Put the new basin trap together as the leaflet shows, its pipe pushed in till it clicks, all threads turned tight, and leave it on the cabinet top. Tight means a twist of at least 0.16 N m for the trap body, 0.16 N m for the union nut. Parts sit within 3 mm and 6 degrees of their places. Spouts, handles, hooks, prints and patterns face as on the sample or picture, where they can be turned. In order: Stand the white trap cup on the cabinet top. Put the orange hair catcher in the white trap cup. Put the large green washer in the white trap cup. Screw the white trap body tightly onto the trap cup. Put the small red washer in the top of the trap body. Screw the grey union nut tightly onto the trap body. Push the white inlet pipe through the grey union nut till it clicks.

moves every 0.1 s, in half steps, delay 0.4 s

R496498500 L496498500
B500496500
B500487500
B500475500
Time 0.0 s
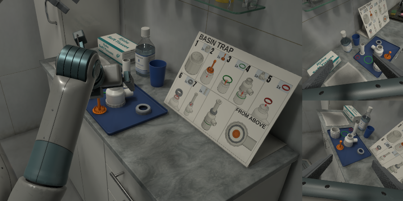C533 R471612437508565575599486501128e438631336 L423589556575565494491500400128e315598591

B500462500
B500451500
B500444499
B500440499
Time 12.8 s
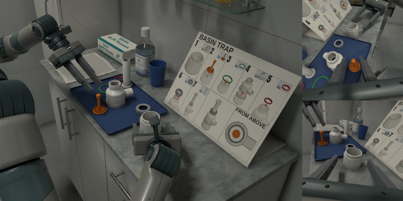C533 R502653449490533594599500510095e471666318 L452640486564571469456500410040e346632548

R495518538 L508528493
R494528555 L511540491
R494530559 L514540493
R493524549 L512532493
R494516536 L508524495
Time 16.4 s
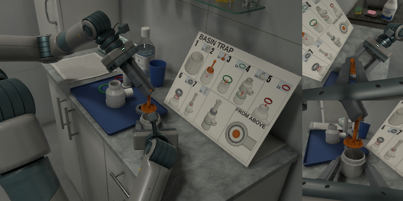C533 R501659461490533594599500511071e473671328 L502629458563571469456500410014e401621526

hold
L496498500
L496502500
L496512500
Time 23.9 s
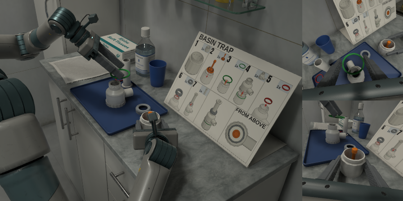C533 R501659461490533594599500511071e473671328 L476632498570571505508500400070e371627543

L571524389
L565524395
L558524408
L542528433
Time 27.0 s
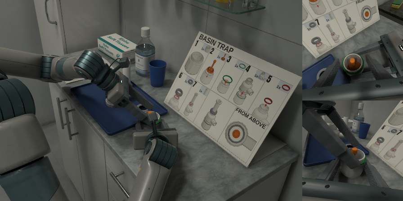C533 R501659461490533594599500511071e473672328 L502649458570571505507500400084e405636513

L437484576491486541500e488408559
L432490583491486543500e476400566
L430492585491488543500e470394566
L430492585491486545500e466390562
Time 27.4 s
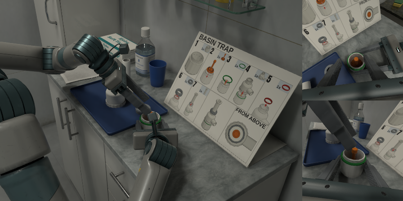C533 R501659461490533594599500511071e473672328 L498642462563578506511499401070e407628516

L428490585491486545500e462392557
L428490585491486545500e465408545
L428490585491486543500e463418539
L429492581491488541500e468422530
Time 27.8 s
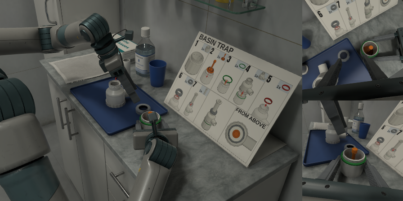C533 R501659461490533594599500510071e473671328 L486640477541591505519497402070e403612527

L441492568492490535500e471426522
L454492553494492528500e481446513
L472494530e492476505
Re500500502 Le498492500
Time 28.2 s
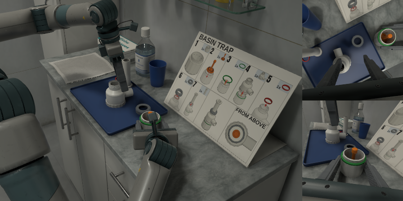C533 R501659461490533594599500510071e473671328 L474639491516599503528498404070e397595536

L494498502500498502500
hold
hold
L498514500
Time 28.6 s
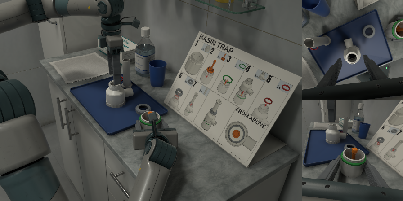C533 R501659461490533594599500511071e473672328 L467638500501600499532499405070e393585539

L498528500
L496538500
L496538500
L496532500
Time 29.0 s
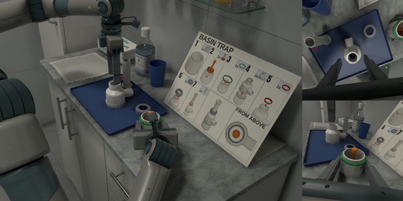C533 R501659461490533594599500510071e473672328 L467638500500600499533499406070e393585539

L498524498
hold
hold
hold
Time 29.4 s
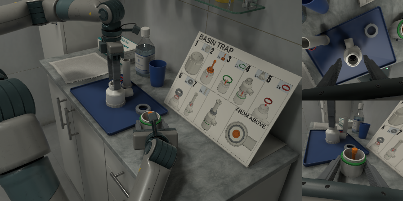C533 R501659461490533594599500510071e473672328 L467645500500600499533499406070e392588540

L498500500502500500460
L498500500502500500460
L498498500500500500460
L496498500500500500490
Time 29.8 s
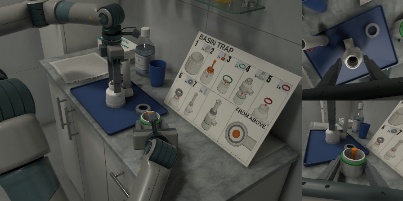C533 R501659461490533594599500511071e473672328 L467647500500600499533499406070e392590540

L498496498500500500490
L500482496500500500490
L507466487500496500500
L526454464500488498500
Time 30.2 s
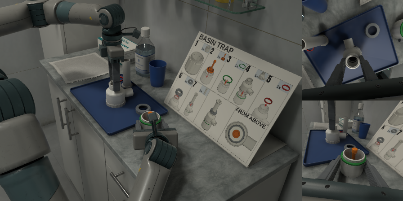C533 R501659461490533594599500511071e473672328 L467647500500600500533500406044e393590539

L546450439500480498500
L564446417500472500500
L572444407500468500500
L575442401500468500500e584444412
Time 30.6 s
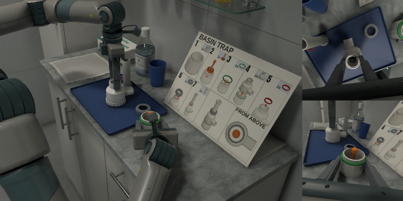C533 R501659461490533594599500511071e473672328 L468644499500600500534500406044e393589539

L575442401500468498500e580436406
L575442401500466498500e573436401
L575446403500466498500
L572454407500468498500
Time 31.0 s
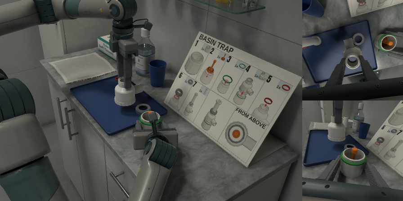C533 R501659461490533594599500511071e473672328 L479635485499600500549500413044e405582529

L564466415502470498500
L544494441502476498500
L524524466500484498500
L507544489
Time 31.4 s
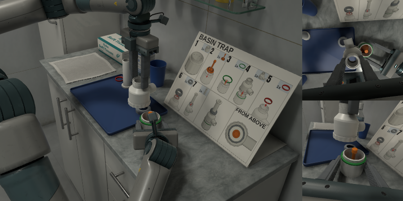C533 R501659461490533594599500510071e473671328 L493626468499600499566500425044e418572512

L500548498
L496532500
L496514498
hold
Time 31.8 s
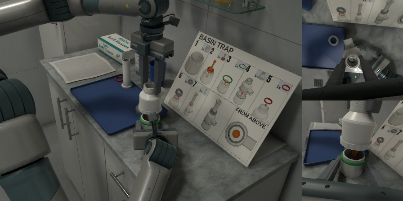C533 R501659461490533594599500511071e473672329 L501626458500600500575500434044e426569498

hold
hold
L498500500
hold
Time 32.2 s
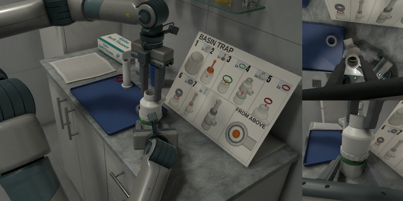C533 R501659461490533594599500511071e473672328 L501632458500600500575500434044e427573499

L496502498
L496504498
L496506498
L498506500500506500500
L498504500500544500500
L496502500500586500500
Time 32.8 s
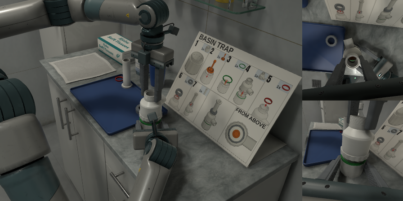C533 R501659461490533594599500511071e473672328 L501632458500600500575500434044e427573499

L496502500500618500500
L496502500500630500500
L496502500500634500500
L496502500500634500500
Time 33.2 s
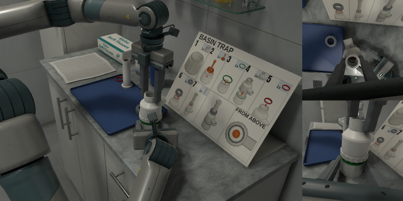C533 R501659461490533594599500510071e473671328 L501633458500600500571500429044e427574499

L498502500500634500500
L498502500500634500500
L496502500500634500500
L496502500500634500500
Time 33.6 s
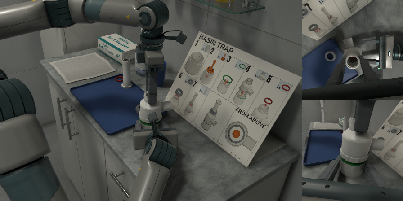C533 R501659461490533594599500511071e473671328 L501633458500600500506500400044e427575499

L496500500500634500500
L496500500500634500500
L496500500500634500500
L496500500500632500500
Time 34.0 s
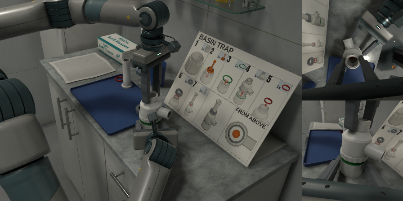C533 R501659461490533594599500511071e473671328 L501633458499600500433500426044e427575499

L496500500502632500500
L498498500500632500500
L498498500500632500500
L498498500500632500500
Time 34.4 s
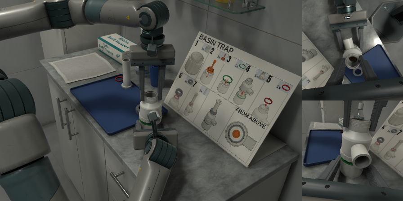C533 R501659461490533594599500511071e473671328 L501633458500600500400500497044e427576499

L496498500500632498500
L496498500500634498500
L496498500500632498500
L498498500500624500500e506510494
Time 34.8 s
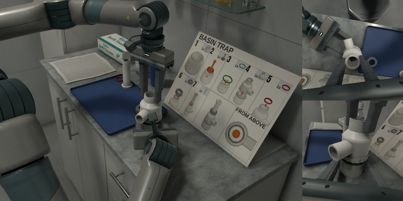C533 R501659461490533594599500511071e473671328 L501633458500600500428500569044e427576499

L498498498500588500500
L498498498500540500510
L496498498500470498500
L496498500500414498500
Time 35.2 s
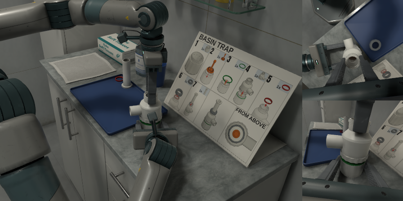C533 R501659461490533594599500511071e473671328 L501633458500600500499500600044e427576499

L498498500500380500500
L498498500500368500500
L498498498500366500500
L496498500500364500500
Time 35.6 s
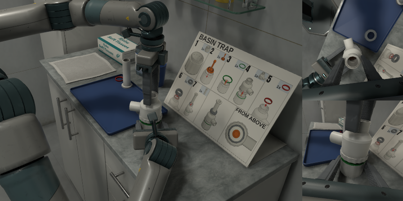C533 R501659461490533594599500511071e473671328 L501633458500600500531500595054e427577499

L496498500500364500500
L496498500500364498500
L496498498500364498500e502506498
L496498500500364498500
